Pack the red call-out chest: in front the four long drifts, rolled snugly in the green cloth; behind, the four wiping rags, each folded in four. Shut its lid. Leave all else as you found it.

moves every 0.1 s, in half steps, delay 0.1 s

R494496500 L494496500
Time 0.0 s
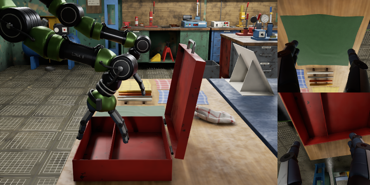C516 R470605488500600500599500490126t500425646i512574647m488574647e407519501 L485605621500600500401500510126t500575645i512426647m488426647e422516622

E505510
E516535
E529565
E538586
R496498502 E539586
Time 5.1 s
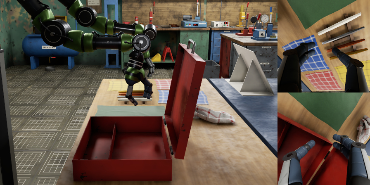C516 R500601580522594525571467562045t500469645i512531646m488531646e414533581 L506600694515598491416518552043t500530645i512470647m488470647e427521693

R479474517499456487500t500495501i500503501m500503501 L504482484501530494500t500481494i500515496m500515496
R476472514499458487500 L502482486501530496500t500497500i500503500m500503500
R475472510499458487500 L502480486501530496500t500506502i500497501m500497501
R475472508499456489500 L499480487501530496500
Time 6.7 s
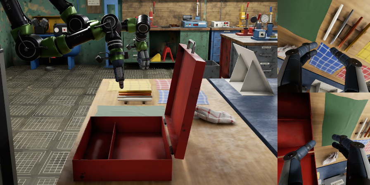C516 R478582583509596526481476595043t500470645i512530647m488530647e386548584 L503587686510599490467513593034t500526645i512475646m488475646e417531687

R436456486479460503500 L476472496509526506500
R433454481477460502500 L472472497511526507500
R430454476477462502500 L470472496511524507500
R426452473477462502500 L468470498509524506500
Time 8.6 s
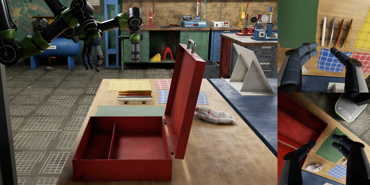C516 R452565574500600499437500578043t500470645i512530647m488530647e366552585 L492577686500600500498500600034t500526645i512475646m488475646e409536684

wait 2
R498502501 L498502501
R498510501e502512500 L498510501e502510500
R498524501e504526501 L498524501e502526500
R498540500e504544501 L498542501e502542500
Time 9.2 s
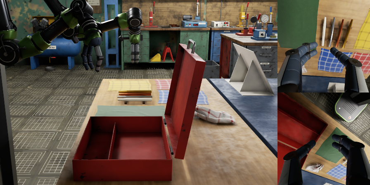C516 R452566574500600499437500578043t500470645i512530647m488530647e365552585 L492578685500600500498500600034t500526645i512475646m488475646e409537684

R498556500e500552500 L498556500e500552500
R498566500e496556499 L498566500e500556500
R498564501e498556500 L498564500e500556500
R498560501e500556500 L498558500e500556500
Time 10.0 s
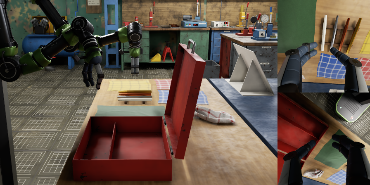C516 R452585574500600499437501578043t500470645i512530647m488530647e365569585 L492596685500600500498500600034t500526645i512475646m488475646e409554684

R498554500e504556501 L498554500e502556499
R498556501e502556500 L498556500e502556500
R498556501e502556500 L498554500e502556500
R498554501e502556500 L498554501e502556500
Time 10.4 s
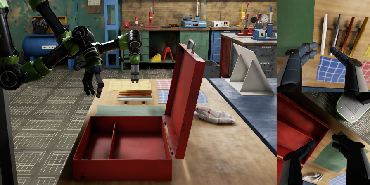C516 R452594574500600499437500578043t500470645i512530647m488530647e365578585 L492606685500600500498500600034t500526645i512475646m488475646e409563684

R498550500e506556500 L498548501e502554500
R498538500e510552501 L498538501e504552499
R498524500e510536501 L498524500e504536499
hold
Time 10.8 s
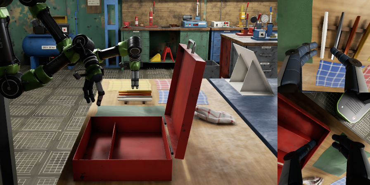C516 R452602574500600499437500578043t500470645i512530647m488530647e365587585 L492613685500600500499500600034t500526645i512475646m488475646e409572684

hold
hold
L498512500
L500524500
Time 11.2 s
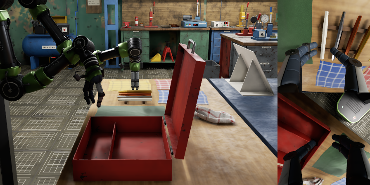C516 R452603574500600499437501578043t500470645i512530647m488530647e366589585 L492614685500600500498500600034t500526645i512475646m488475646e409574684

L502544499
L502558499
L500568498
L500570498500502498500
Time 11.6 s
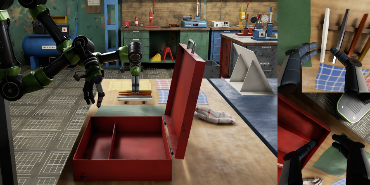C516 R452603574500600499437500578043t500470645i512530647m488530647e366589585 L493621685500600500498500600034t500526645i512475646m488475646e409574684

L498560500
L498548500
L498530501
hold
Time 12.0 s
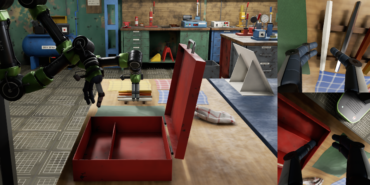C516 R452603574500600499437500578043t500470645i512530647m488530647e366589585 L493631685500600500499500600034t500526645i512475646m488475646e408575684

hold
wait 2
Lt500496500i500504500m500504500
Lt500495500i500505500m500505500
hold
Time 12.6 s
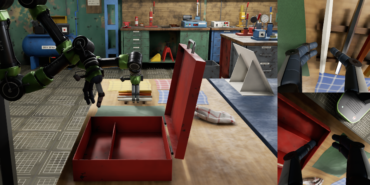C516 R452603574500600499437500578043t500470645i512530647m488530647e366589585 L493632685500600500499500600033t500526645i512476646m488476646e408575684

Lt500495500i500505500m500505500
Lt500495500i500505500m500505500
Lt500495500i500505500m500505500
Lt500495500i500505500m500505500
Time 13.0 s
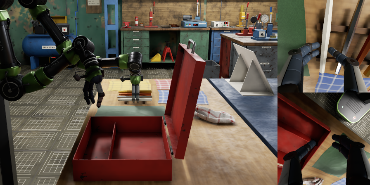C516 R452603574500600499437500578043t500470645i512530647m488530647e366589585 L493632685500600500499500600020t500519645i512482647m488482647e408575684

L498498500t500501500i500505500m500505500
Lt500495498i500504499m500504499
Lt500485493i500511495m500511495
Lt500475487i500516492m500516492
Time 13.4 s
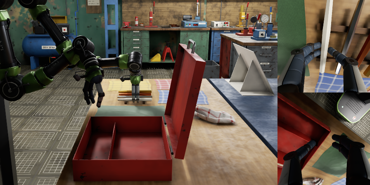C516 R452603574500600499437500578043t500470645i512530647m488530647e366589585 L493632685500600500499500600016t500518645i512485647m488485647e408575684

Lt500474487i500518492m500518492
Lt500476488i500518492m500518492
Lm500519492
Lt500477489
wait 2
L498476501
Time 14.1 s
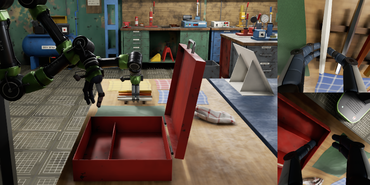C516 R452603574500600499437500578043t500470645i512530647m488530647e366589585 L493632685500600500499500600013t500515644i512486646m488486646e408575684

L498454500
L497440497500510500500
L494440492500522500500
L488448481500534500500
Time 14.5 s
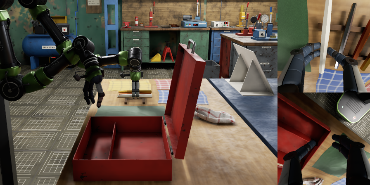C516 R452603574500600499437500578043t500470645i512530647m488530647e366589585 L493626685500600500502500600013t500515644i512486646m488486646e408575684

L485456469500540500500
L482464458500544500500
L477474451500546500500
L476482448500546500500
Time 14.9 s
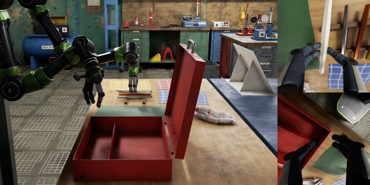C516 R452603574500600499437500578043t500470645i512530647m488530647e366589585 L491619680500600500523500597013t500515644i512486646m488486646e404577683

L476488448500546500500
L475494452500546500500
L475496454500548500500
L472498456500546500500
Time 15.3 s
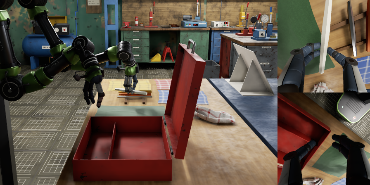C516 R452603574500600499437500578043t500470645i512530647m488530647e366589585 L487617671500600500548500588013t500515644i512486646m488486646e399579682

L470498455500546500500
L468500455500546500500
L468500455500546500500
L466500454498546500500
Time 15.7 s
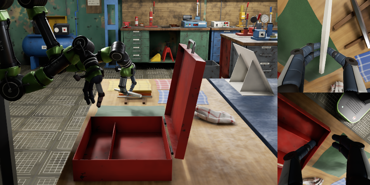C516 R452603574500600499437500578043t500470645i512530647m488530647e366589585 L483617664500600500569500573013t500515644i512486646m488486646e393582681

L468500455498546500500
L469502453498546500500
L471500451500548500500
L472502449500548500500
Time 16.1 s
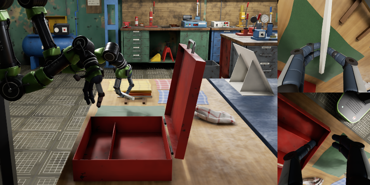C516 R452603574500600499437500578043t500470645i512530647m488530647e366589585 L478618657500600500585500553013t500515644i512486646m488486646e387584681

L474500448500546500500
L477502447500546500500i500519491m500519491
L481506446500546500500
L488522441498546500500
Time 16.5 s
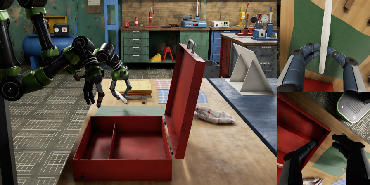C516 R452603574500600499437500578043t500470645i512530647m488530647e366589585 L474618648500600501596500528012t500515644i512486646m488486646e384585681

L493540440498546500500
L495554445498538500500
L497556456498530500500
L497540472500518500500
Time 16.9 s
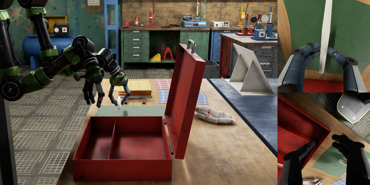C516 R452603574500600499437500578043t500470645i512530647m488530647e366589585 L473625639500600500600500505012t500515644i512486646m488486646e382586680

R498498501 Lt500478490
L497506495500504498500
hold
hold
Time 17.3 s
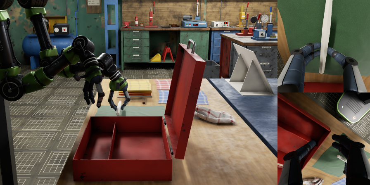C516 R452603574500600499437500578043t500470645i512530647m488530647e366589585 L473629636500600500600500499012t500516644i512486645m488486646e382586680

hold
L500508502
L500520502
L500530502
L498532501
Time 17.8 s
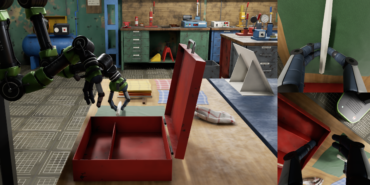C516 R452603574500600499437500578043t500470645i512530647m488530647e366589585 L473630636501600500600499498012t500516644i512486645m488486645e382586680

L498522501
hold
hold
hold
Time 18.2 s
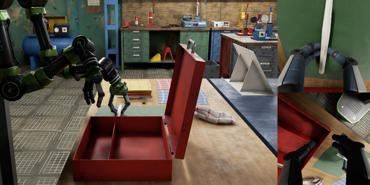C516 R452603574500600499437500578043t500470645i512530647m488530647e366589585 L473634636500600500600500499012t500516644i512486645m488486645e381586680

hold
Lt500488496i500509497m500510497
Lt500501500i500501500m500501500
Lt500501500i500499500m500499500
Lt500502500i500497500m500497500
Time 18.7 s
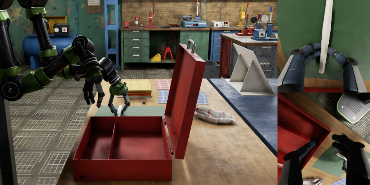C516 R452603574500600499437500578043t500470645i512530647m488530647e366589585 L473634636501600500600499499014t500517645i512486646m488486646e381586680

Lt500502500i500496500m500496500
hold
Li500496500m500496500
Lt500502500
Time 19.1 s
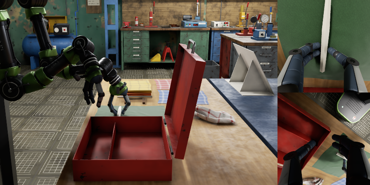C516 R452603574500600499437500578043t500470645i512530647m488530647e366589585 L473634636501600500600499499021t500520645i512482646m488482646e381586680

Lt500502500i500497500m500497500
Li500498501
hold
Lt500501500
hold
Lm500499501
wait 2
L498478500t500501500i500499500m500499500
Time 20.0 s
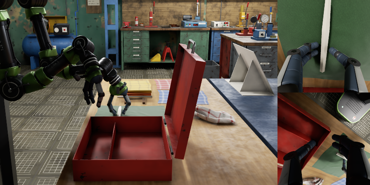C516 R452603574500600499437500578043t500470645i512530647m488530647e366589585 L473634636501600500600499499028t500523645i512478647m488478647e381586680

L498458501
L499438506500492500500
L500436516500482500500
L503440538500472500500
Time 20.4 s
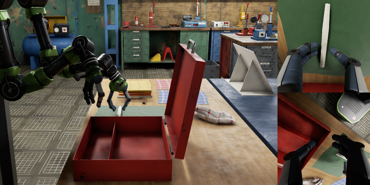C516 R452603574500600499437500578043t500470645i512530647m488530647e366589585 L473628636501600500600499500029t500524645i512477647m488477647e381586680

L505450561500464500500
L506460580500458500500
L506472588500456500500
L507482584500456500500
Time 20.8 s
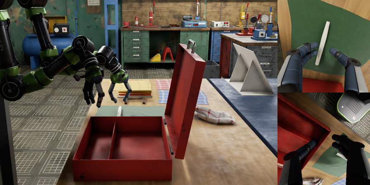C516 R452603574500600499437500578043t500470645i512530647m488530647e366589585 L474620646501600500598499520030t500524645i512477647m488477647e382586681

L508490574500458500500
L508496564500458500500
L508498556500456500500
L512498551500456500500
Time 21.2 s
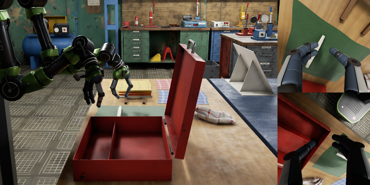C516 R452603574500600499437500578043t500470645i512530647m488530647e366589585 L476619658501600500590500543030t500524645i512477647m488477647e383586683

L513498547502456500500
L518498544502456500500
L518498542500458500500
L521500540500458500500
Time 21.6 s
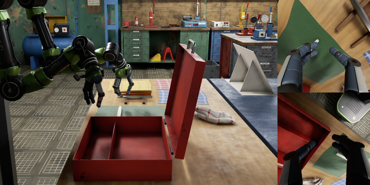C516 R452603574500600499437500578043t500470645i512530647m488530647e366589585 L478618665500600500577500564030t500524645i512477647m488477647e386585684

L521498540500456500500
L523498541500456500500
L523498541500456500500
L524498543500458500500
